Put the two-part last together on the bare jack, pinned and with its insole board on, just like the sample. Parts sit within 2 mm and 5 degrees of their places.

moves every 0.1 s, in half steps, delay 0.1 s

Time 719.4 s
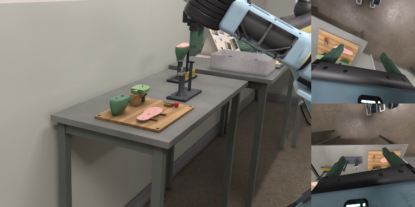C517 R580542627501600500475500403110e648490665 L532552555501600500475501403110e530511479

hold
B501502503
B502506510
B503512520
B505519530
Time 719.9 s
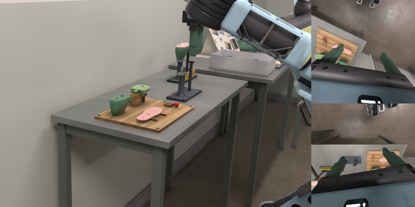C517 R577542625500600500476500403110e645490664 L531552552501600500476500403110e530511477

B507525538
B508529545
B508532550
B508535554
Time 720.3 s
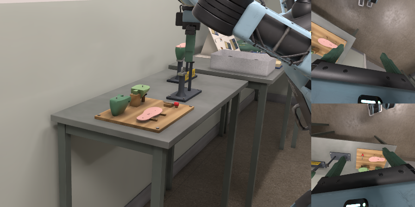C517 R561542607501600500488500401110e627490655 L525552528501600500488501401110e532511456

B508536555
B509535555
B509533553
B508531549
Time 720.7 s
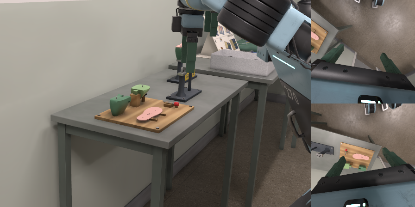C517 R544542579501600500505500400110e601490637 L521552495501600501505501400110e540511426

B507527543
B505523535
B504517527
B503511518
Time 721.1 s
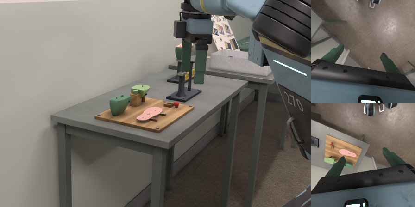C517 R534542556501600500517500401110e582490620 L522552471501600501517501401110e550511402

hold
hold
hold
hold
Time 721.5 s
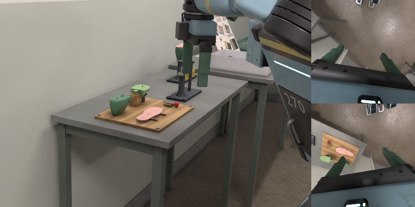C517 R533542553501600500519500402110e578490616 L522552467501600501519501402110e553511397

hold
hold
hold
hold
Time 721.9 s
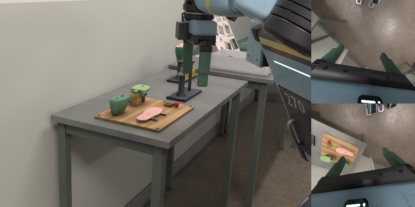C517 R533542553501600500519500402110e578490616 L522552467501600501519501402110e553511397

R487512511500514500466
R470528522500530500500
R453542534500548500500
R442552544500560500500
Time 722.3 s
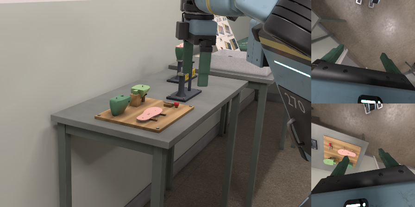C517 R529546556501600500504500400082e577491617 L522552467501600501519501402110e553511397

R435558548500568500500
R432560552500572500500
R432562554502572500500
R432562554501572502500
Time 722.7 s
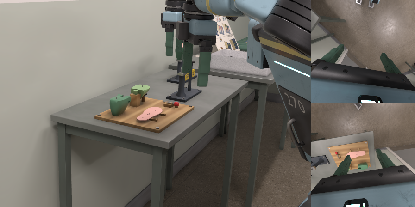C517 R515558567501600499454500411076e574493617 L522552467500600501519501402110e553511397

R430562551501572502500
R430562551500572502500
R430562553500572500500
R430562553502574500500
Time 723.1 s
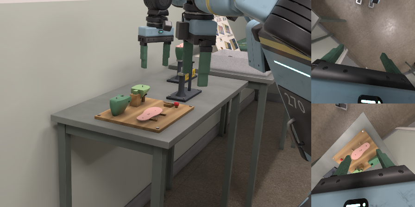C517 R500572578501600499415500447076e566494615 L522552467500600501519501402110e553511397

R430562551501572502500
R430560551501572502500
R430560551500572502500e445540491
R433558550500570502500
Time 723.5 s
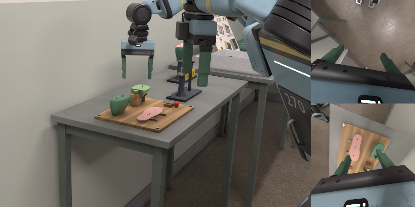C517 R485585589501600500400501499076e554498610 L522552467500600501519501402110e553511397

R442552544501560502500
R453540532501546502500
R469526519500532502500
R481514512500520502500e487520501
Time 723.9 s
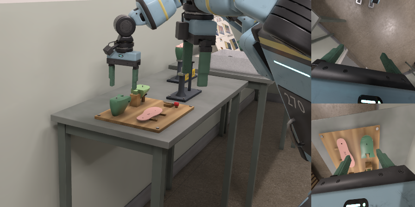C517 R474595598501600500408501539076e544506608 L522552467501600501519501402110e553511397

R490506506e496516507
R497504503500504500500e498512508
Re501506506
hold
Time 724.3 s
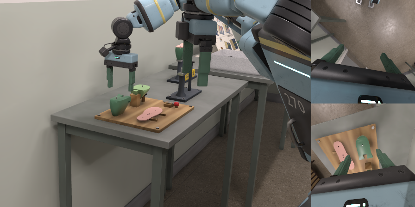C517 R472597599500600500411500545076e542509608 L522552467500600501519501402110e553511397

R500502500
hold
hold
hold
R498516500
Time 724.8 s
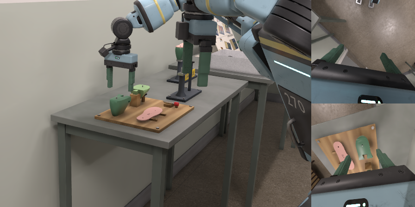C517 R472597599500600500411500545076e542510609 L522552467501600501519501402110e553511397

R497534497
R496550499502500500500
R496552499
R498544500
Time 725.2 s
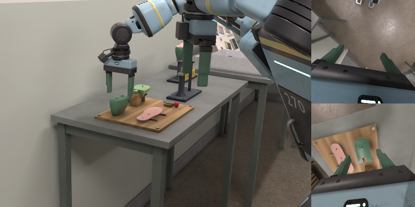C517 R471603599500600500411500545076e540513608 L522552467501600501519501402110e553511397

R500532500
R500518500
hold
hold
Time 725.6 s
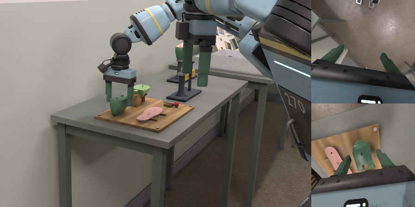C517 R471611599500600500411500545076e537516608 L522552467501600501519501402110e553511397

hold
R500500500500500500460
R500500500500500500460
R500500500500500500460
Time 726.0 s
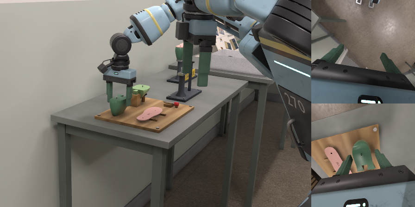C517 R471611599500600500411500545061e537516608 L522552467501600501519501402110e553511397

R500500500500500500460
R500500500500500500490
R500500500500500500490
R500488500500500500490
R500466500
R502444500
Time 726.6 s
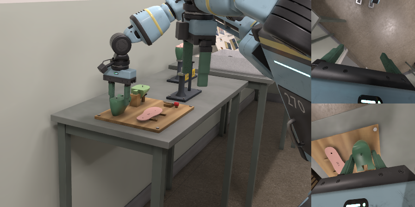C517 R471610599500600500411500545050e537516608 L522552467501600501519501402110e553511397

R504430501
R510424511
R521426523
R537436544e551472528
